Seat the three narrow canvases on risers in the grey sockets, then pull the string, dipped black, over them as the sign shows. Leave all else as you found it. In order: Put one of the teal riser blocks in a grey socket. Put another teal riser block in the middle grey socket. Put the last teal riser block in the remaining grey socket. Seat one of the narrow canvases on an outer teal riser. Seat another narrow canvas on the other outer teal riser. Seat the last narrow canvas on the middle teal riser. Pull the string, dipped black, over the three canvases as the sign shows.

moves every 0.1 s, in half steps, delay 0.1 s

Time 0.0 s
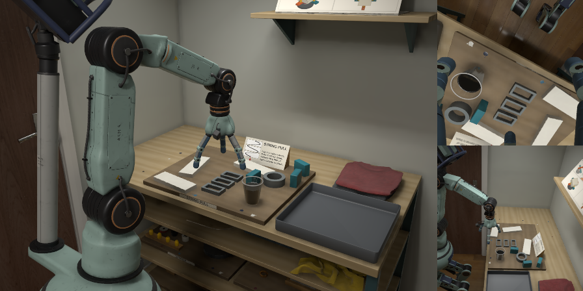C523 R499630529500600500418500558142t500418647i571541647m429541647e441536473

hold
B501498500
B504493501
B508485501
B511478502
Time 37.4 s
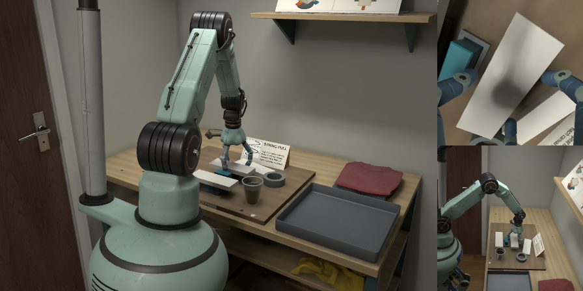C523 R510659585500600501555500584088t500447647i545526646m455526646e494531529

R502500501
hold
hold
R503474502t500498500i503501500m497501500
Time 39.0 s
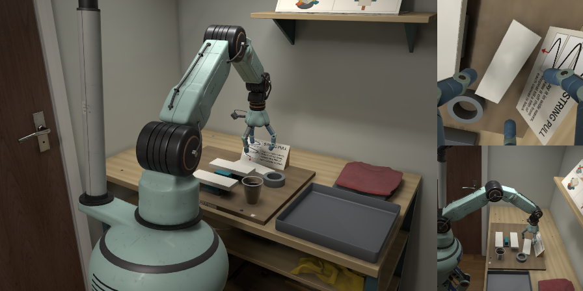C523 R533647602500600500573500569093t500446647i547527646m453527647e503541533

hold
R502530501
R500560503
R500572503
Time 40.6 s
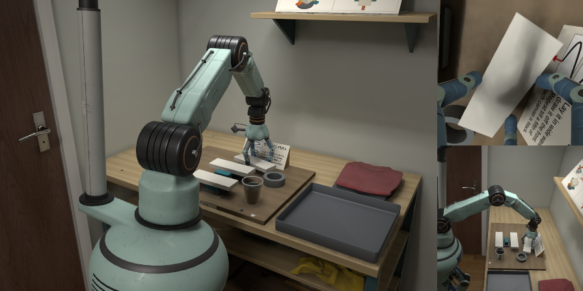C523 R532656602500600500572500569074t500453646i537523646m463523646e504545535

R459446459500492500500
R440478440499488502500
R431500433497486500500
R427508430498484499500i499495500m501496500
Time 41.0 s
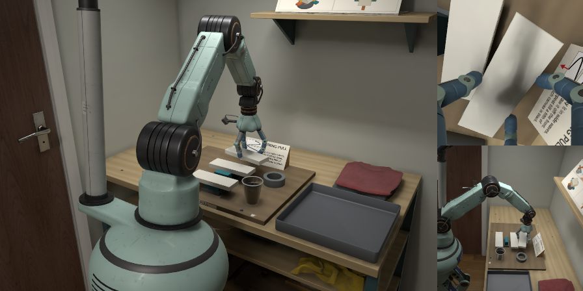C523 R521649591500600500566500575074t500453646i537523646m463523646e498531527

R427512430500484500500
R431512433499486502500
R437510440499486502500
R449508451499488502500
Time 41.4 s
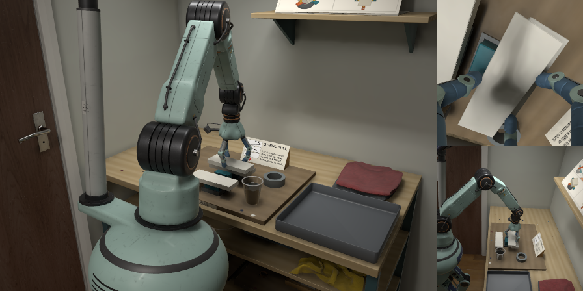C523 R506652576500600501557499582074t500452646i538522646m462523647e491523521

R470506470
R490502490
hold
hold
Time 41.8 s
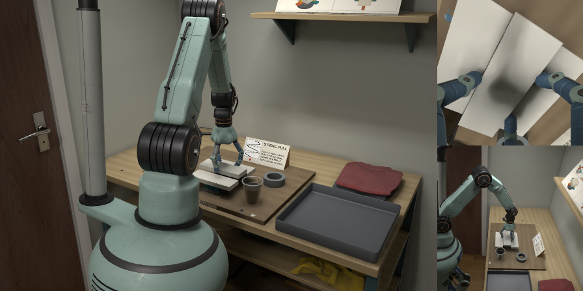C523 R502653572500600500555500583074t500452646i538522646m463523647e490521520

R501508498t500504500i499497500
R501514498t500501500i500499500m500499500
R501510498t500499500i501501500m499501500
Rt500497500i503502500m497502500
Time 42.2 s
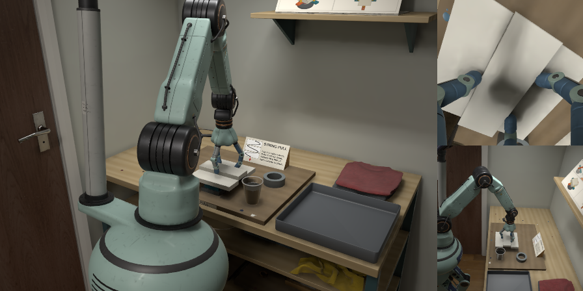C523 R502655572500600500555500583075t500451647i538523647m462523647e490522521

Rt500495500i505503500m495503500
Rt500495500i507503500m493503500
Rt500498500
Rt500501500
